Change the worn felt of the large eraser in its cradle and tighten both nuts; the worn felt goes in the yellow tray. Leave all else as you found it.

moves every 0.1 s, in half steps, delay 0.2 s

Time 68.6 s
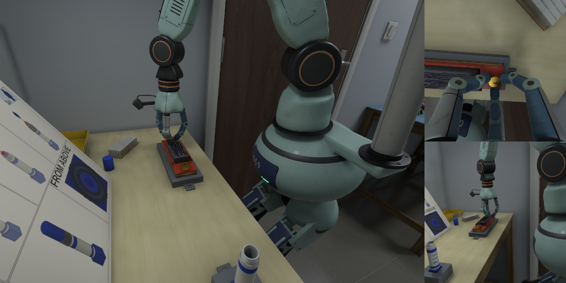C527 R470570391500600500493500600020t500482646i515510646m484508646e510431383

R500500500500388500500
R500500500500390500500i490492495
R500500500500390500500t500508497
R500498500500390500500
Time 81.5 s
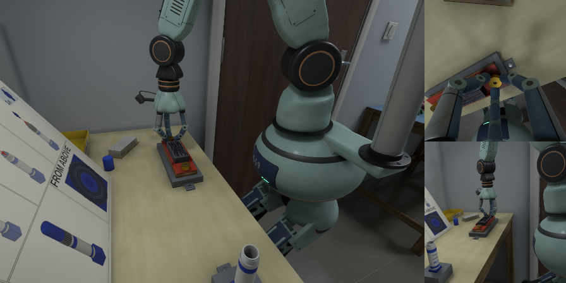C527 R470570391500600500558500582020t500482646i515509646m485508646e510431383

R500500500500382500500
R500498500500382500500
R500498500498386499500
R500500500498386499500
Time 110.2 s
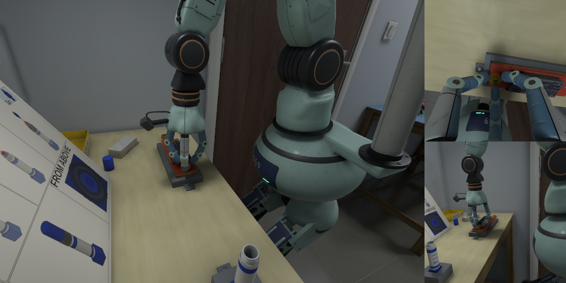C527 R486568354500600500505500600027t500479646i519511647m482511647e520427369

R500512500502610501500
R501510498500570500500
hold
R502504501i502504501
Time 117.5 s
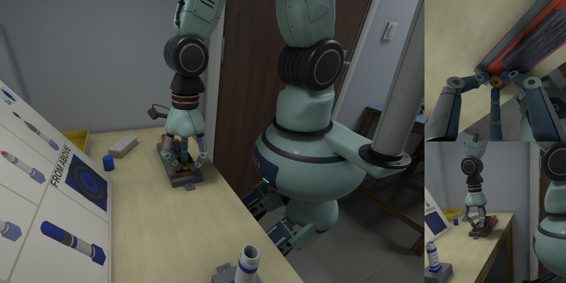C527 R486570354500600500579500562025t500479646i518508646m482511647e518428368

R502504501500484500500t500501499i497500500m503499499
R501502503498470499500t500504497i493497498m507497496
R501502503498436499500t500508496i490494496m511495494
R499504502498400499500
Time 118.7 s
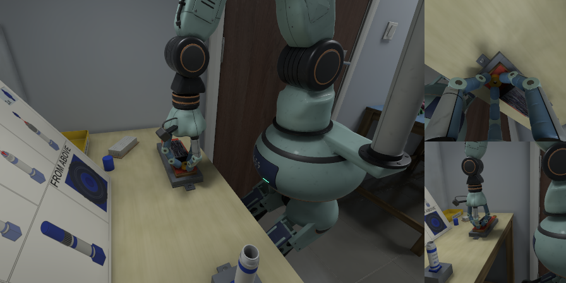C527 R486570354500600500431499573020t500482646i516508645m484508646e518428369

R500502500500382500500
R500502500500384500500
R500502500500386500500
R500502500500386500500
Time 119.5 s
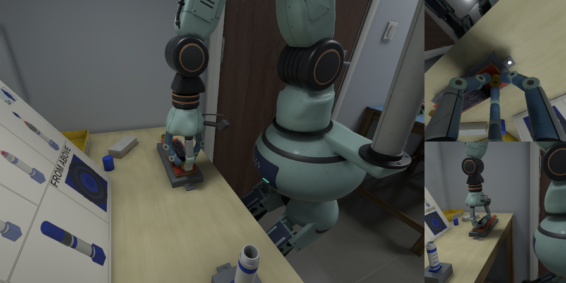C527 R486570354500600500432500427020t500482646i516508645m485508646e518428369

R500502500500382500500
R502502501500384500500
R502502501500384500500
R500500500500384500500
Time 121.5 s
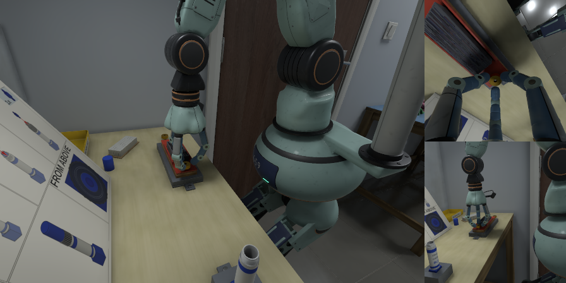C527 R486568354500600500562500421024t500480646i518509646m483510647e519427369

R500500500500608500500t500499500i500502500
R500500500502606501500i500501500
R500500500500606500500
R501500498500608500500
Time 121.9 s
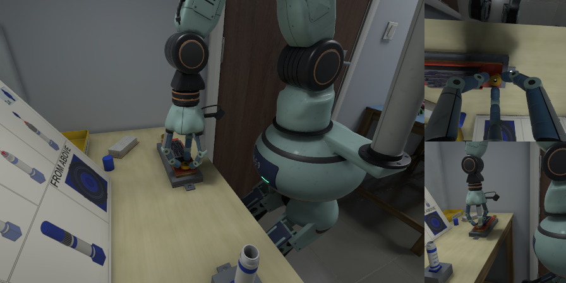C527 R486568354500600500485500401026t500479646i518510646m482510647e520427369

R500500500500610500500
R500500500500608500500
R500500500501606498500
R500500500501608498500
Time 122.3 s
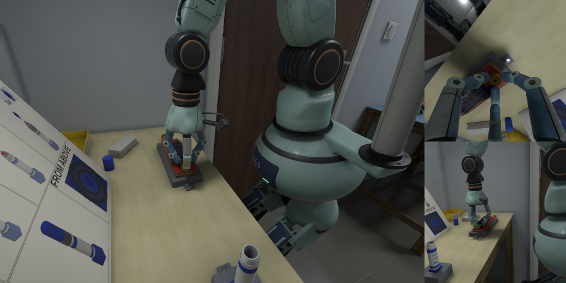C527 R486568354500600500418500443026t500479646i518510646m482510647e520427369

R500500500500608500500
R501500498500606500500
R501500498500608500500
R500500500500606500500
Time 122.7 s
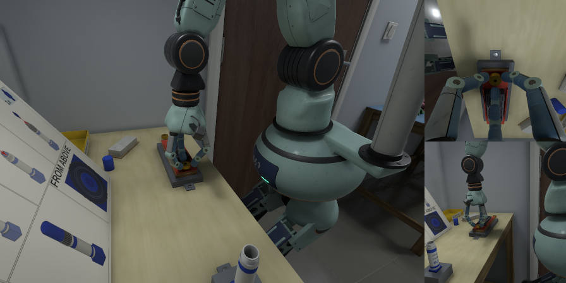C527 R486568354500600500401500511026t500479646i518510646m482510647e520427369

R500500500500606500500
R500500500502608501500
R500500500502608501500
R500506500500610500500
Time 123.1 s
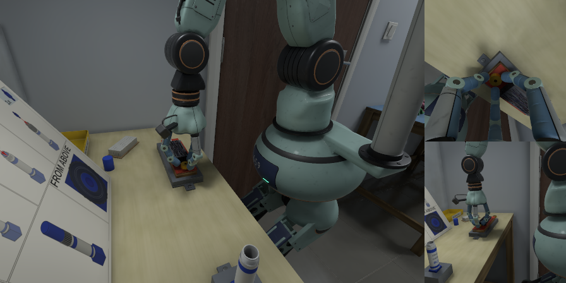C527 R486568354500600500447500585026t500479646i518510646m482510647e520427369

R500510500500602500500
R500508500500562500500
R500504500500522500500
hold
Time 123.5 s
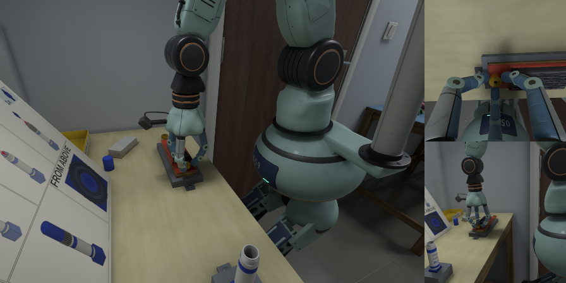C527 R486570354500600500520500598026t500479646i518510646m482510647e519428369

Ri500502501
Rt500504501i496500501m505497500
R500500500500498500500t500504500i496499500
R500500500500494500500t500505500i500501500m502499500
R500500500500484500500t500502499i496498498m504498498
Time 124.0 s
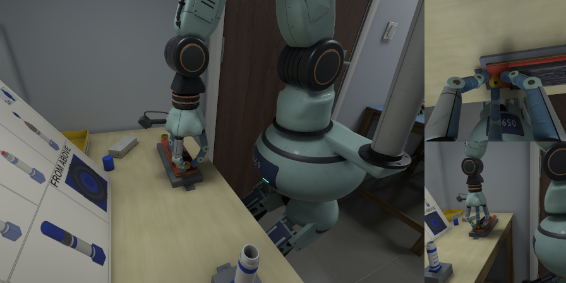C527 R486570354500600500524500597024t500480647i518509647m483510647e518428369

R500502500500470500500t500505497i491496496m509495495
R499502502500438500500t500508496i488493494m512494493
R499500502500406500500
R500500500500390500500
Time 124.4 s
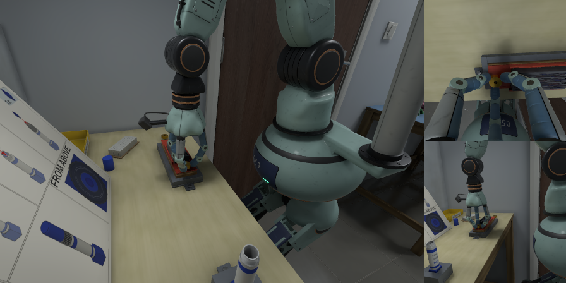C527 R486570354500600500512500599021t500482647i516509647m484508647e518428368

R500500500498388499500i490494495m512496495
R499498502498388499500
R500498500500390500500
R500500500500388500500
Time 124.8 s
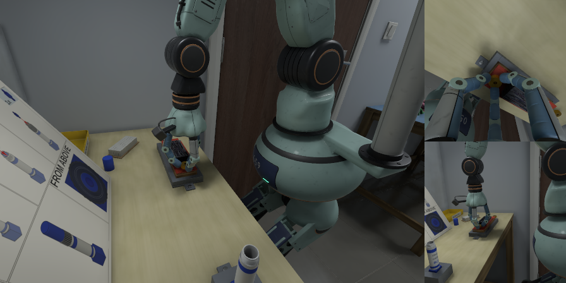C527 R486570354500600500439500579019t500482646i515509646m484508646e518428369

R500500500500386500500
R500500500500386500500
R500500500500386500500i491492495m512498495
R500500500498386499500
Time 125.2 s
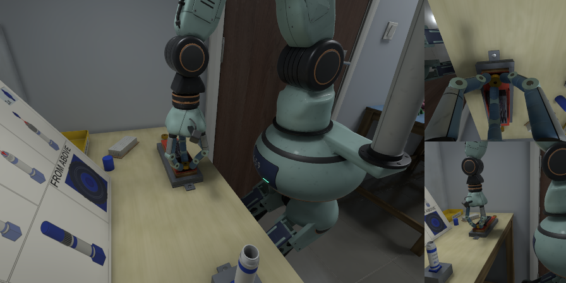C527 R486570354500600500402500519019t500482646i515509646m484507646e518428369

R500500500498388499500
R500500500500386500500
R500500500500388500500
R500500500500388500500
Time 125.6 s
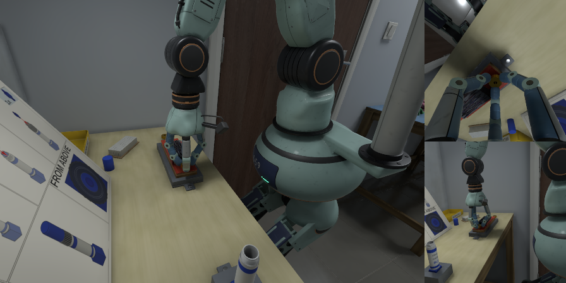C527 R486570354500600500428500430019t500482646i516508646m485509646e518428369

R500500500500388500500
R500500500500386500500
R500500500500388500500
R500500500500390500500i489494495
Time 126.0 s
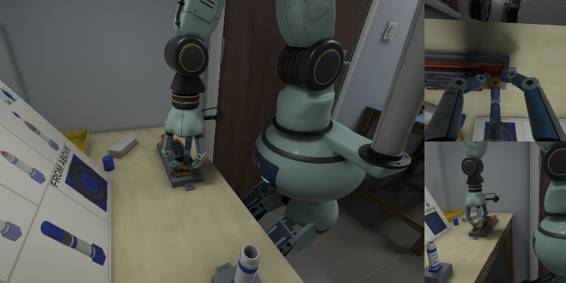C527 R486570354500600500504500400019t500482646i516508646m485509646e518428369

R500500500500388500500
R500500500498386499500
R502500501498388499500
R501500503499386502500
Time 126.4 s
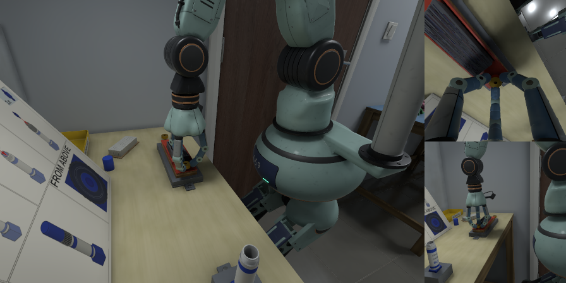C527 R486570354500600500578500437019t500482646i516508646m485509646e518428369

R500500500499394502500
R500500500500434500500
hold
hold
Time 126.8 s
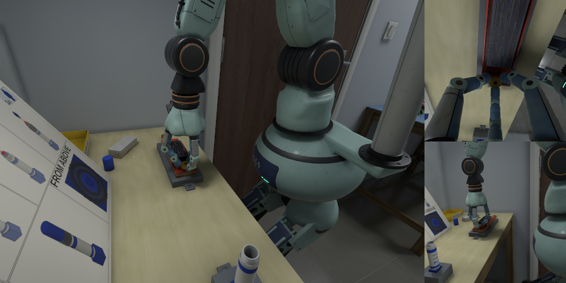C527 R486570354500600500599500514019t500482646i516508646m485509647e518428369

R500500500500500500500
Rt500506497i492495496m508496496
R500498500500502500500t500502499i497498499m503499499
R500498500500506500500t500499500i501501500m499501500
R500498500500522500500t500497500i503502500m498502500
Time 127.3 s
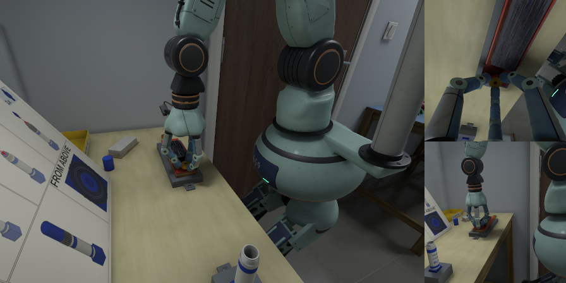C527 R486570354500600500597500524020t500482646i516508646m484509647e518428369

R500496500500542500500
R500494500500572500500i501501500
R500494500500596500500m499500500
R500496500500608500500m499500500
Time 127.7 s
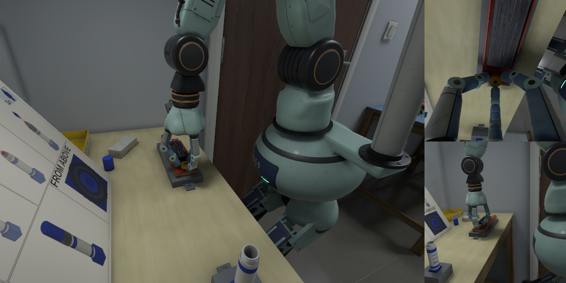C527 R486569354500600500600500501025t500479646i519510647m482510647e519427369

R500498500500612500500
R500500500501610498500
R500500500501608498500
R500500500500610500500
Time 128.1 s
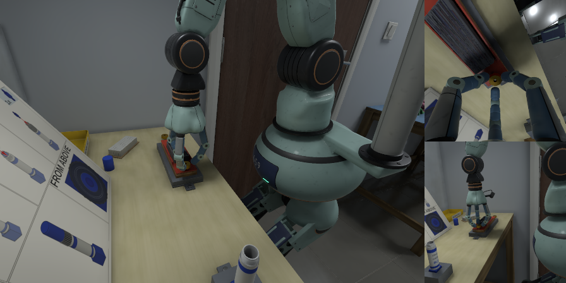C527 R486568354500600500576500435026t500479646i519510647m482510647e520427369

R500500500502610501500
R500500500501610498500
R500500500500610500500
R500500500500610500500
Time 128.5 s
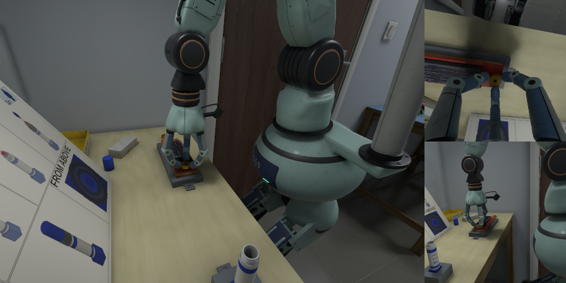C527 R486568354500600500494500400026t500479646i519510647m481511647e520427369

R500500500500610500500
R500500500500610500500
R500500500500608500500
R500500500501612498500
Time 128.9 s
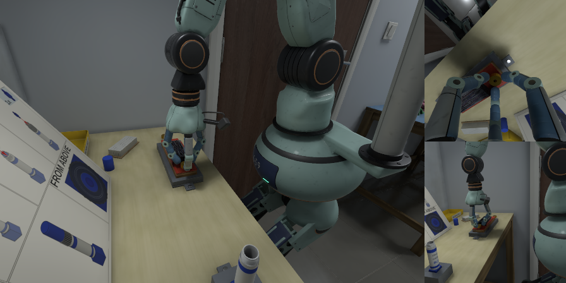C527 R486568354500600500423500436026t500479646i519510647m481511647e520427369

R500500500501610498500
R500500500500610500500
R500500500500608500500
R500500500500610500500
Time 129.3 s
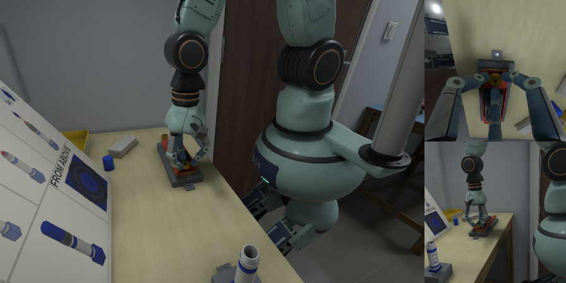C527 R486568354500600500400500505026t500479646i519510647m481511647e520427369

R500500500502608501500
R501500498502610501500
R501500498500610500500
R500506500500610500500
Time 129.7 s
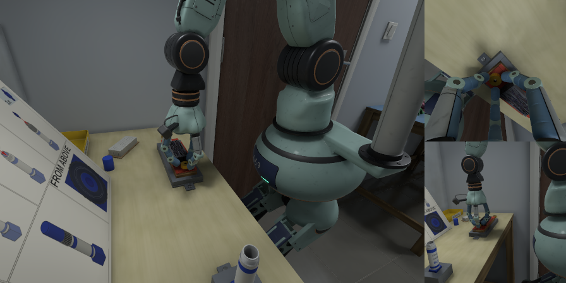C527 R486568354500600500443500582026t500479646i519510647m481511647e520427369

R500512500500604500500
R500510500500564500500
hold
Ri500502500
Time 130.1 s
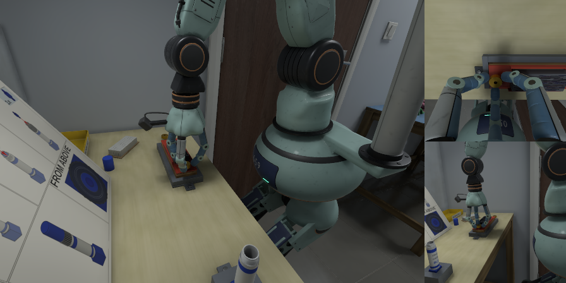C527 R486570354500600500516500599026t500479646i518510647m481511647e518428369

R500500500500500500500
Ri500503500
hold
Rt500504500i496500501m505497500
R502500501500498500500i497499501
R502500501500494500500t500504500i500501500
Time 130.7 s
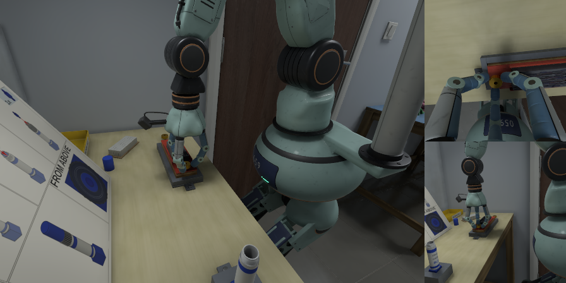C527 R486570354500600500520500598025t500479646i518510646m482510647e518428368

R500502500500486500500t500501499i497498498m503498498
R499502502500472500500t500505498i492496496m507496496
R499500502500436500500t500507497i489494495m510495495
R499500502500402500500t500505497i492495496m508497496
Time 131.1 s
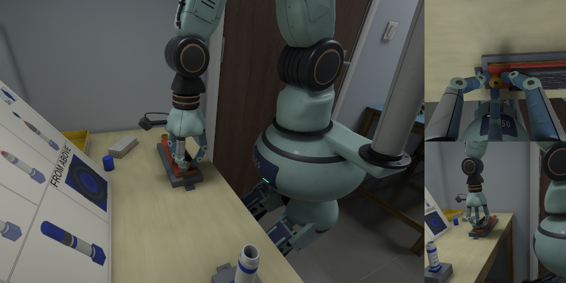C527 R486570354500600500515500599022t500482647i517510647m484509647e518428368

R500500500500386500500t500506497m509498496
R500500500500384500500t500507497i492495496m510497495
R500500500498384499500t500508497i491494496m511496495
R500500500498382499500i490494495
